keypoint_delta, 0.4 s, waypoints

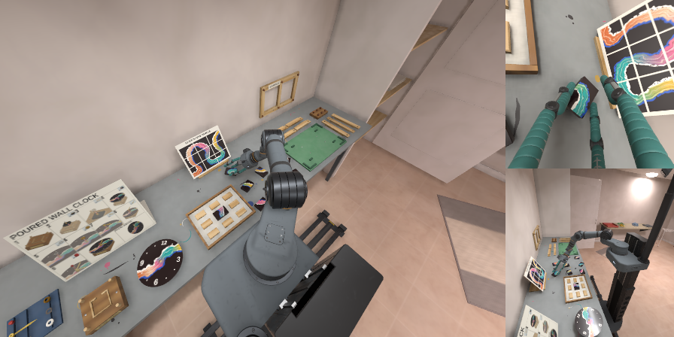R -147 905 713, -76 65 10, -64 -76 10, 60. Base. Head -41 52. Camera 954, 0 78 62, 100 0 0

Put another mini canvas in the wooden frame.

R503471448505497533517504555 B500500500 E501500
